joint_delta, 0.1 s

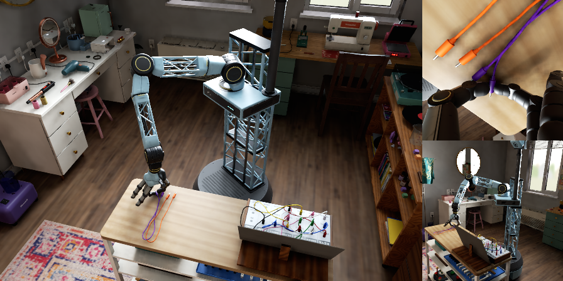R joints 24 77 47 103 89 -45 -98, 686 134 5, 7 0 -100, 99 -9 7, 6, tips 0 -17 156, 30 118 163, 0 12 158, -30 121 160. Torso joints 618. Base. Camera 1189 1318 1410, -46 -62 -63, -80 60 0

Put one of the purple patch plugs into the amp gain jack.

R502495503504504498499494t500505499i500497503m500494498r500492506
